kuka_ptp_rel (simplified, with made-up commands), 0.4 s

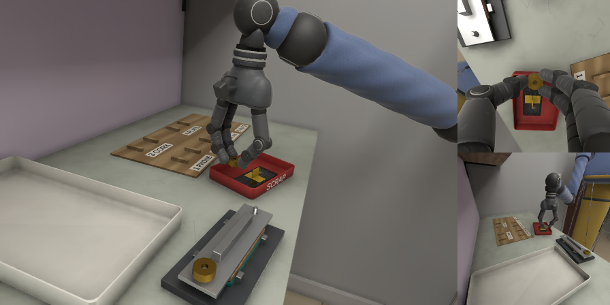R joints 21 0 -2 90 -1 -110 51, 809 -219 87, 1 -1 -100, 67 -75 1, 16, tips 0 -21 176, 15 18 178, -15 19 178. Torso joints 931. Base. Camera 919 308 318, -16 -91 -39, -99 13 11

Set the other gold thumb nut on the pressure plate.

PTP_REL {A1 -1.41, A2 -3.78, A3 -4.88, A4 1.41, A5 -5.32, A6 -0.22, A7 -8.42}
GRIP(1.6)
